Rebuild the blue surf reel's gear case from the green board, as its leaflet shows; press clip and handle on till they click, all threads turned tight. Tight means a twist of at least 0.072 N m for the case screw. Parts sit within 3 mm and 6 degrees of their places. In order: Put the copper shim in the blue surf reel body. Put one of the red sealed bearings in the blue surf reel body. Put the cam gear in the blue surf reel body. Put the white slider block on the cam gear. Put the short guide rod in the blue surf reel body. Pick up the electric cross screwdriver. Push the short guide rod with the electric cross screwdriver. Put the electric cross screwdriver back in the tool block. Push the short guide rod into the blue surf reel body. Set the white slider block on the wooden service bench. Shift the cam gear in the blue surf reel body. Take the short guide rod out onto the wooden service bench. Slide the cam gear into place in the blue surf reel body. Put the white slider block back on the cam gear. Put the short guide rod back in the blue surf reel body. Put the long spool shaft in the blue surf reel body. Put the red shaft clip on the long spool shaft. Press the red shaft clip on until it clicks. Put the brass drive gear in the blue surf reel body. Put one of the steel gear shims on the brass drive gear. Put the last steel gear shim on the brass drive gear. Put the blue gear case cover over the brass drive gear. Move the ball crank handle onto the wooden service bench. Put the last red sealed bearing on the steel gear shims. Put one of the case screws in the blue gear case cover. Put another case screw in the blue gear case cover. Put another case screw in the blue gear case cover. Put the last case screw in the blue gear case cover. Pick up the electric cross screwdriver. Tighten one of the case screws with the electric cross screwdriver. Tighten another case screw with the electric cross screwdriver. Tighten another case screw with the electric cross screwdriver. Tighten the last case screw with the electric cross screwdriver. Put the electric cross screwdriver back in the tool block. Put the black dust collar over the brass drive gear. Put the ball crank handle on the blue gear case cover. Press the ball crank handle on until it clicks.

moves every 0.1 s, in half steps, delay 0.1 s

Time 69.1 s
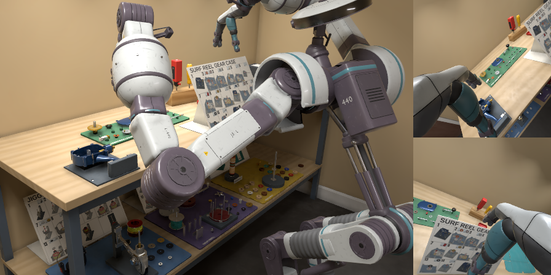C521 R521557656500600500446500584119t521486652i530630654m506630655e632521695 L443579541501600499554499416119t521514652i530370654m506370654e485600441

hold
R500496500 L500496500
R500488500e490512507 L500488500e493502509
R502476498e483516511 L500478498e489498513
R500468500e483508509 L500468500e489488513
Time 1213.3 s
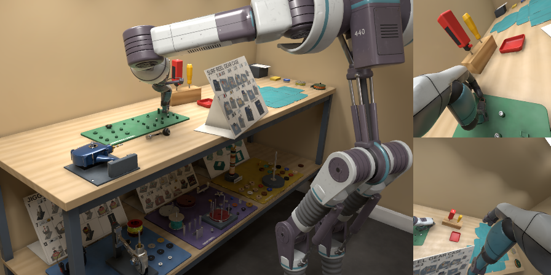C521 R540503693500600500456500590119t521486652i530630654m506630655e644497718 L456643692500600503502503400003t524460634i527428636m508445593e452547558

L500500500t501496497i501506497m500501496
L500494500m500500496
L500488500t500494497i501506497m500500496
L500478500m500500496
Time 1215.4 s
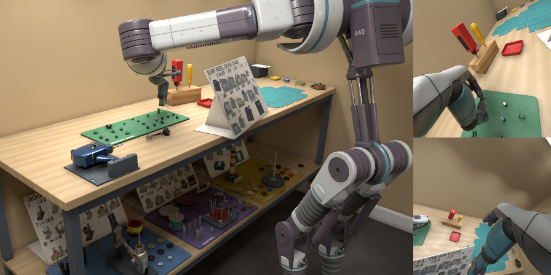C521 R540503693500600500456500590119t521486652i530630654m506630655e644497718 L453632681499600503502503400003t524460634i527428636m508445583e451541548

L467488401t501496498i501504497m500500499
L466488397t501495498i501505497m500499498
L466490397t501494498m500499497
L464490399i501506497
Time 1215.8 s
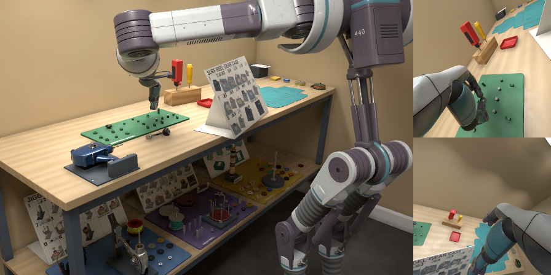C521 R540503693500600500456500590119t521486652i530630654m506630655e645497718 L446630660499600503502503400003t524460634i527428636m508445582e452534529

L467492402t500493497m500500498
L467492404
L467492401
L464490397
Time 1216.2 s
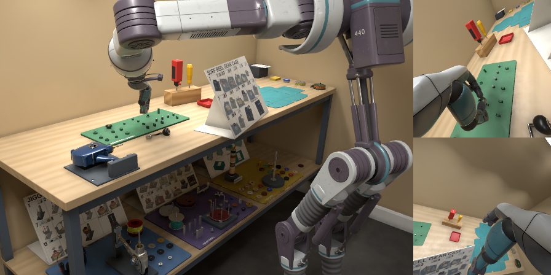C521 R540503693500600500456500590119t521486652i530630654m506630655e645497718 L438628638500600503502503400003t524460634i527428636m508445579e456525513

L464490399
L467492401e529466439
L467492402t501494497i501505497m500499499e531474441
L467492402i501506497e532476445
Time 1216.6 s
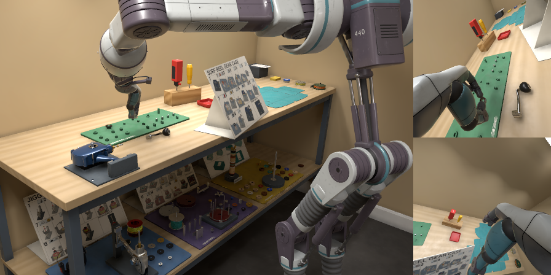C521 R540503693500600500456500590119t521486652i530630654m506630655e644497718 L431626616500600503502503400003t524460634i527428636m508445579e462516499

L467492402t501493497
L469496400t501494497
L465492403t501493497
L467492401t501495498i501504498
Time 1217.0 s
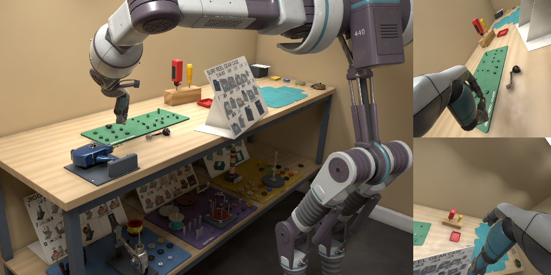C521 R540503693500600500456500590119t521486652i530630654m506630655e644497718 L424624595500600503501503400004t524460634i527429636m508444578e469511487

L467494401
L467494402t500497498i500503498m500501502
L467494401m500501503
L466494399m500501504
